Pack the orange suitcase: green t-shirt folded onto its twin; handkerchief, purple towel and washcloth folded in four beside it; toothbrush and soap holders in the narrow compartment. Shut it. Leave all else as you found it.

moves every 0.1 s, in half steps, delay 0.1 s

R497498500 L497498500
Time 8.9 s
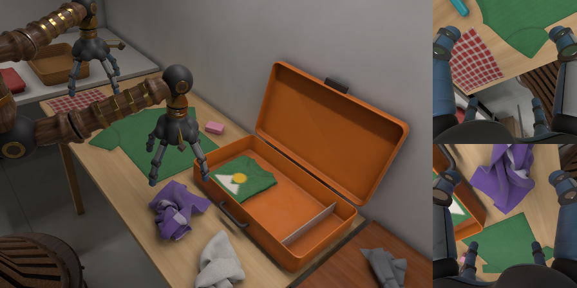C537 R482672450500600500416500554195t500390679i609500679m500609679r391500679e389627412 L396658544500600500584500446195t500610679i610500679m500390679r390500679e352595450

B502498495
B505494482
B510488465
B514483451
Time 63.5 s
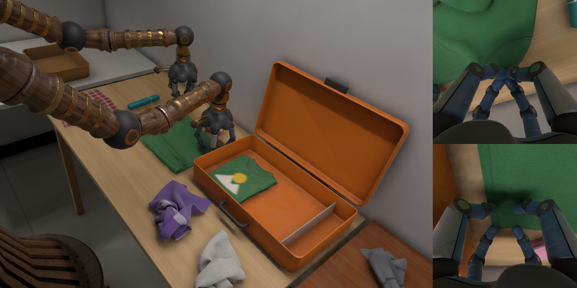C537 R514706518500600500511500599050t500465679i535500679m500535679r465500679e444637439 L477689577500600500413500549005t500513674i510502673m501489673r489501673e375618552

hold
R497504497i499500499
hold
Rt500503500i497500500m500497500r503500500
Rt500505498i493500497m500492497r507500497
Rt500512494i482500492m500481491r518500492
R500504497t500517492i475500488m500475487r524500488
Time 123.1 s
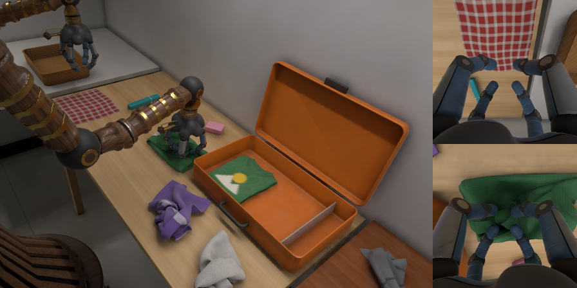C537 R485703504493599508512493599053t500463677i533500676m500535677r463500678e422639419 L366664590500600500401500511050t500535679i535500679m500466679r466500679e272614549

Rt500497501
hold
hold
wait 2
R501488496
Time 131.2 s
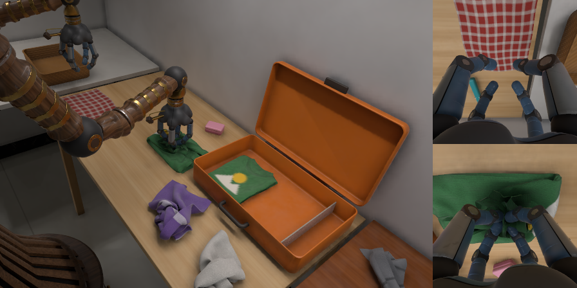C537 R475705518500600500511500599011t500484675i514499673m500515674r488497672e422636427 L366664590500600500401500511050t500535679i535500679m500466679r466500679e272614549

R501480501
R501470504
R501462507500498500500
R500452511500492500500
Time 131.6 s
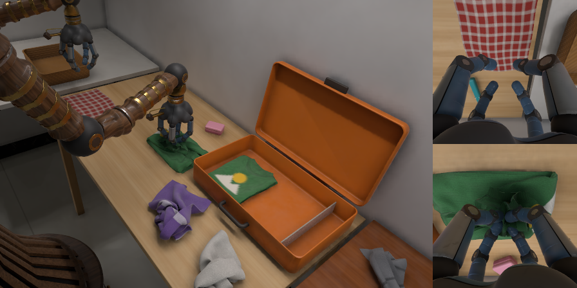C537 R475701519500600500512500599011t500484675i514499673m500515674r488497672e422636428 L366664590500600500401500511050t500535679i535500679m500466679r466500679e272614549

R499448516500484500500
R493444524499480501500
R487442533499478501500
R483446537500476500500
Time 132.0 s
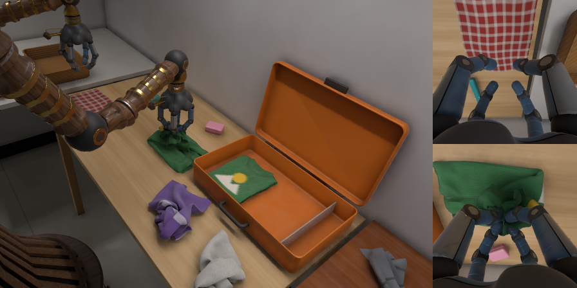C537 R475690523500600500501500600011t500484675i514499673m499515674r488497672e425633432 L366664590500600500401500511050t500535679i535500679m500466679r466500679e272614549

R480452540500474500500
R477464540500474500500
R479476541500476500500
R483488542497478500500
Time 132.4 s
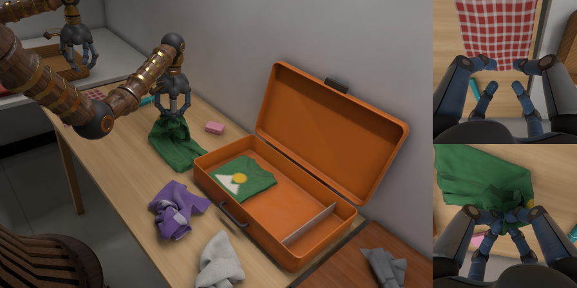C537 R470680532500600500481500598011t500484675i514500673m499515674r488497672e427628439 L366664590500600500401500511050t500535679i535500679m500466679r466500679e272614549

R484496541494478497500
R486498542494478497500
R484498544494476497500
R484500547494476497500r518504488
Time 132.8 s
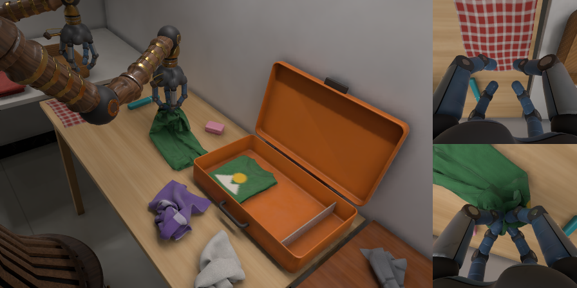C537 R467679542502600496465505593011t500484675i514500673m499515674r488496672e429622448 L366664590500600500401500511050t500535679i535500679m500466679r466500679e272614549

R486502545496478496500
R487502544496478496500
R489502542497480497500
R489502537497484497500
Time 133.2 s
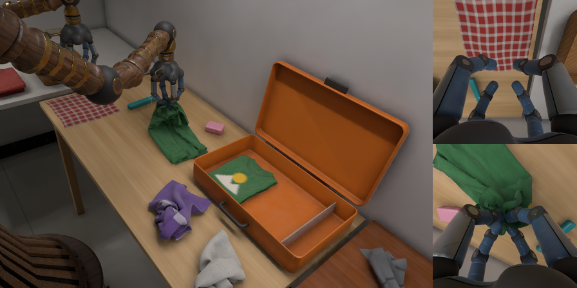C537 R464680553505599491448511585011t500484675i514500673m498515674r489496672e430612459 L366664590500600500401500511050t500535679i535500679m500466679r466500679e272614549

R490502530497486497500
R493502524499488499500
R496500516500492500500
R497498506
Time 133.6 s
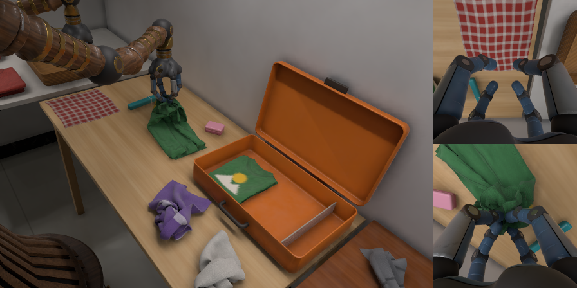C537 R463681561508599488439514578011t500484675i514500673m498515674r489496672e429603468 L366664590500600500401500511050t500535679i535500679m500466679r466500679e272614549

R497498500501498499500
R499498496
hold
hold
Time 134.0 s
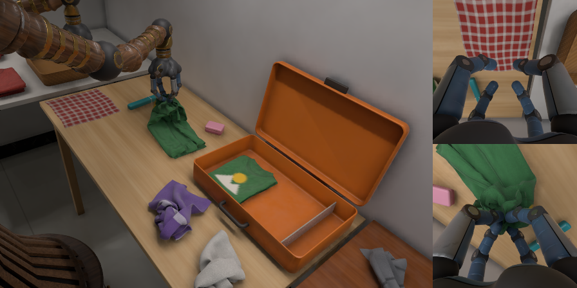C537 R462681562509599488438514577011t500484675i514500673m498515674r489496672e429601469 L366664590500600500401500511050t500535679i535500679m500466679r466500679e272614549

hold
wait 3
R497508497501502501500
R494520500503504500500
R492530500503506500500
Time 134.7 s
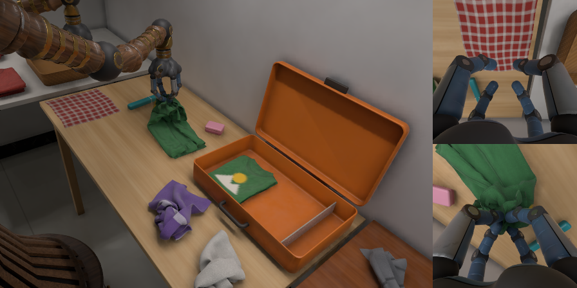C537 R462682562508599489438514577011t500484675i514500673m498515674r489496672e429601469 L366664590500600500401500511050t500535679i535500679m500466679r466500679e272614549

R490536501503506500500
R490538501504506501500
R490538501504506501500
R492532500503506500500
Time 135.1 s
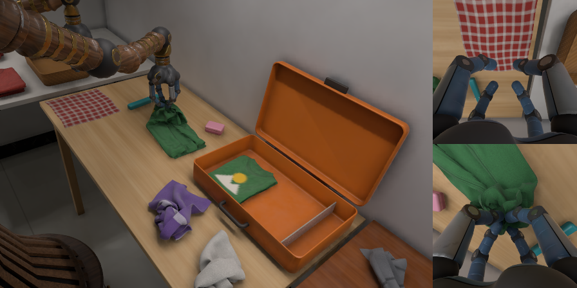C537 R460690563507599490442512580011t500484675i514500673m498515674r489496672e427600471 L366664590500600500401500511050t500535679i535500679m500466679r466500679e272614549

R493520499503504500500
R496508496
hold
hold
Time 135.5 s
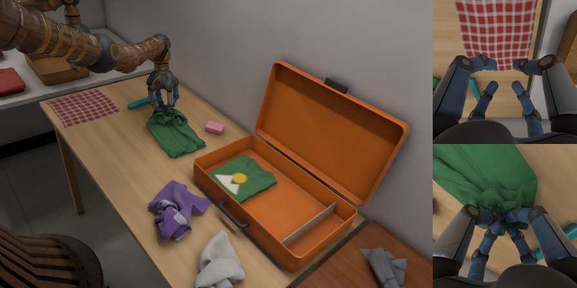C537 R459696564506599491444511582011t500484675i514500673m498515674r489496672e425598473 L366664590500600500401500511050t500535679i535500679m500466679r466500679e272614549

R500498494
hold
hold
hold
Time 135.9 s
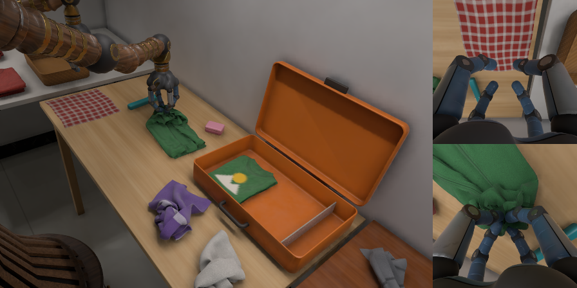C537 R459696564506599491444511582011t500484675i514500673m498515674r489496672e426598473 L366664590500600500401500511050t500535679i535500679m500466679r466500679e272614549

hold
R499496493
hold
R499496493
hold
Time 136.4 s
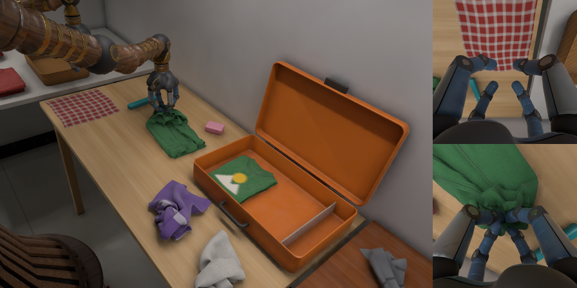C537 R459696564507599492444511582011t500484675i514500673m498515674r489496672e426598473 L366664590500600500401500511050t500535679i535500679m500466679r466500679e272614549

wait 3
Rt500513492i481500488m502480487r517504489
Rt500502497i494500495m502492494r504504496
Rt500486502i514500503m502513502r484504504
Rt500477504i525500505m502524505r473504506
Rt500476505i527500506m501526506r471504507
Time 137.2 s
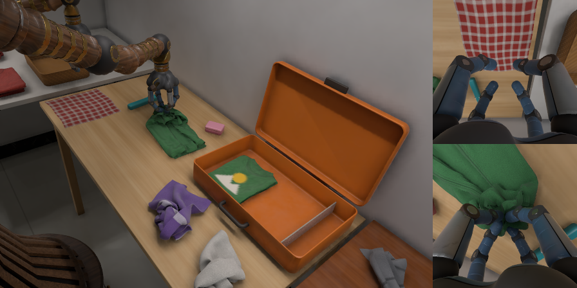C537 R459696564507599491444511582016t500481674i516500673m499517673r486497672e426598472 L366664590500600500401500511050t500535679i535500679m500466679r466500679e272614549

Rt500488503i517500504m500517504r482501504
Ri506500501m500506501r494500501
Rt500501500
hold
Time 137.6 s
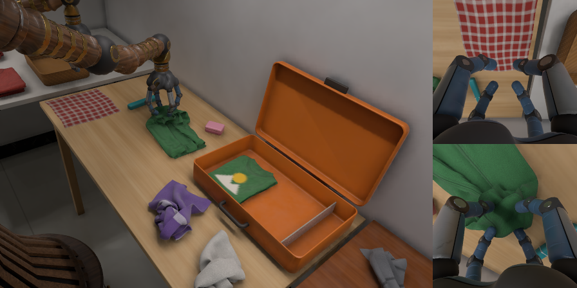C537 R459696564507599491444511582061t500460679i540500679m500540679r460500679e426598472 L366664590500600500401500511050t500535679i535500679m500466679r466500679e272614549

hold
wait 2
R499480493t500505500i497500500m500496500r503500500
R499462490i496500500m500495500r505500500
R501450487i496500500m500495500
